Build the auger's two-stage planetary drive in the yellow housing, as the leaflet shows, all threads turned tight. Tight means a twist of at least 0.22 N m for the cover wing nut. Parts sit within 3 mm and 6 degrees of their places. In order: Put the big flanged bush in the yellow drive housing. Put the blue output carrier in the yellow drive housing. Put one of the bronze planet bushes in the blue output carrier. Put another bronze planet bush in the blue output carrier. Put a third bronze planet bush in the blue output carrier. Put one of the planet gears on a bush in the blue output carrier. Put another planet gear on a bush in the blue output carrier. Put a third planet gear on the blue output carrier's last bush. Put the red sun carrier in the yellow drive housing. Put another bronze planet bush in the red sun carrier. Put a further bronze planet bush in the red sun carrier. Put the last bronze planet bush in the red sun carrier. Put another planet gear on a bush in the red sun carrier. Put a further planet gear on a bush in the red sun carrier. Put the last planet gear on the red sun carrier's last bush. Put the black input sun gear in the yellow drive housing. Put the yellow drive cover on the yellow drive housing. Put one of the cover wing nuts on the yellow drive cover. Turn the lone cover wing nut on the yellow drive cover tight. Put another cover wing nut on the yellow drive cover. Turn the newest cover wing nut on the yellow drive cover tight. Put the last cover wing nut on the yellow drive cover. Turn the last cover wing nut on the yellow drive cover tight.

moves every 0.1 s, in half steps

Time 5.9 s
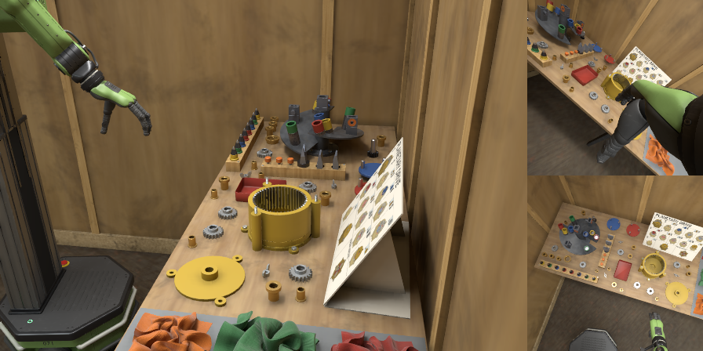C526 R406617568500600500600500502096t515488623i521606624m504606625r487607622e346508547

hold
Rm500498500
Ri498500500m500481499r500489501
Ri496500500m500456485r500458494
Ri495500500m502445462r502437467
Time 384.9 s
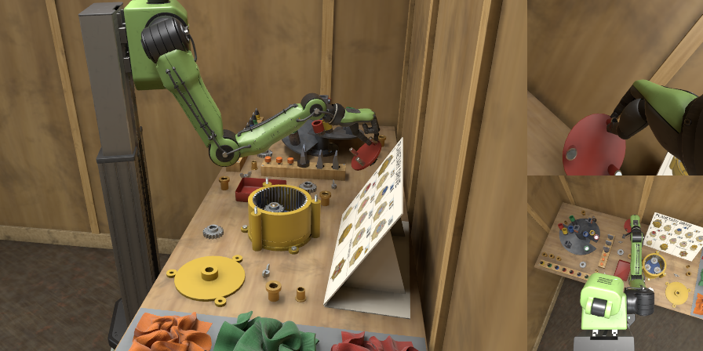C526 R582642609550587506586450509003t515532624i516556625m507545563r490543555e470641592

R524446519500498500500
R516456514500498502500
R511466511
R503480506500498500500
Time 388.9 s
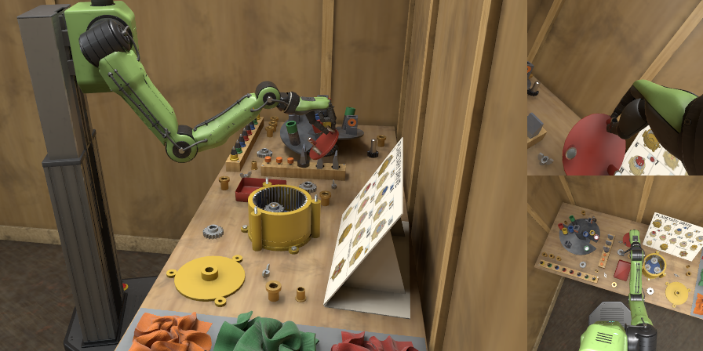C526 R547633608550587507586450511003t515532624i516556625m507545563r490543555e438637590

B491500500
Rt504535483i505473486 B492500500
B493500500
B494500500
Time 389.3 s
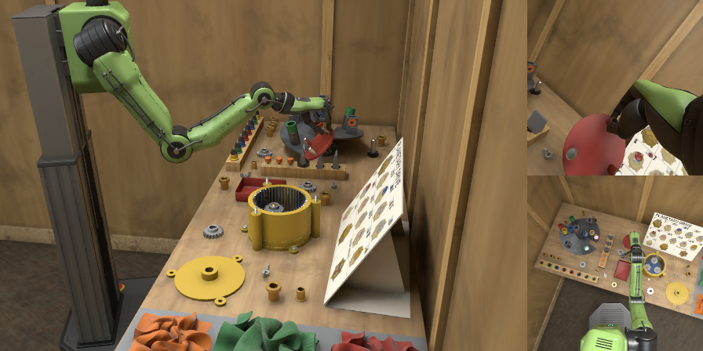C526 R544633607550587507586450511003t515532624i517556625m507545563r490543555e435637589

B495500500
hold
B499500500
B499500499
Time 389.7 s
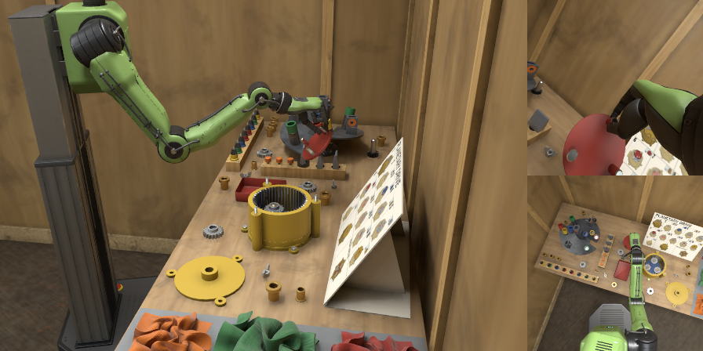C526 R542633607550587507586450511003t515533624i517556625m507545563r490543555e433637589

B499500497
B498500494
B497500491
B495500489
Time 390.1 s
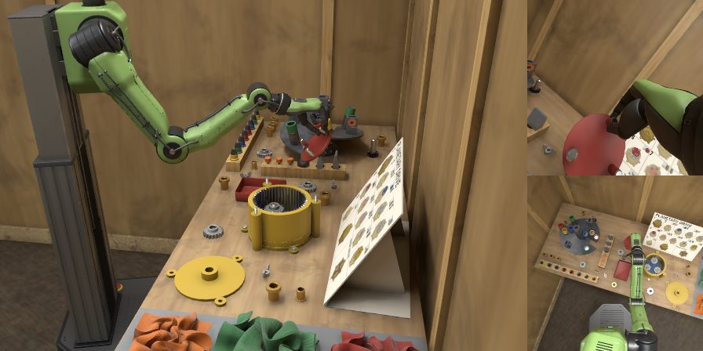C526 R542633605550587506586450510003t515533624i517556625m507545563r490543555e432637588

B494500487
B494500484
Rt506535483 B493500482
B492500480
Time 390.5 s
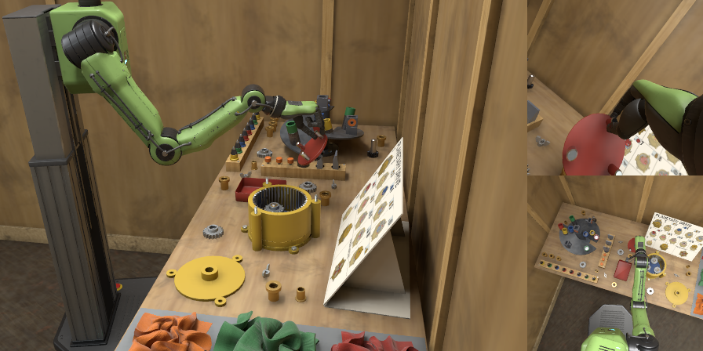C526 R538633597550587504586450506003t515533624i517556625m507545563r490543555e428637585

B491500479
B491500478
B491500477
R496492499 B491500476
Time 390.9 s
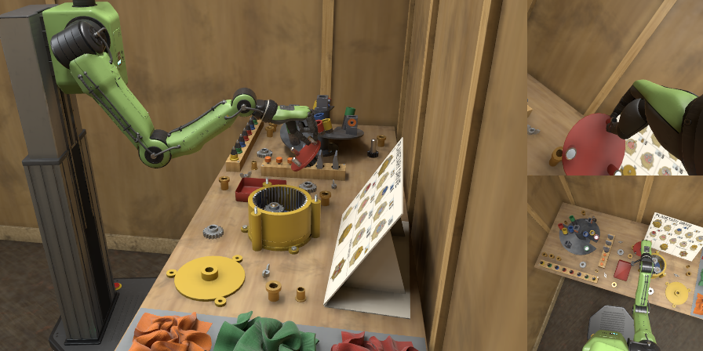C526 R532633585550587500587450500003t516532624i517556625m507545563r490543555e421637581

B490500476
B490500476
B490500477
B491500477
